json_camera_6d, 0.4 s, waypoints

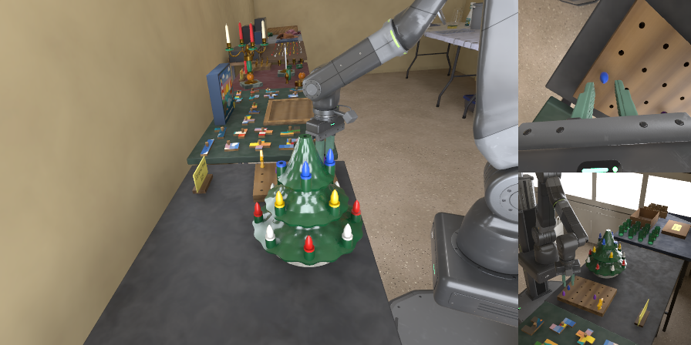R 194 -48 864, 9 86 50, -78 37 -50, 28. Base. Camera 478, -9 -86 -50
{"arm": {"position": [0.194, -0.048, 0.864], "rotation": [0.616, 0.348, -0.707, -0.782, 0.374, -0.498], "gripper": 0.028}, "base": [0.000, 0.000, 0.000]}

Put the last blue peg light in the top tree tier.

{"arm": {"position": [0.197, -0.022, 0.879], "rotation": [0.616, 0.347, -0.707, -0.782, 0.374, -0.498], "gripper": 0.028}, "base": [0.000, 0.000, 0.000]}
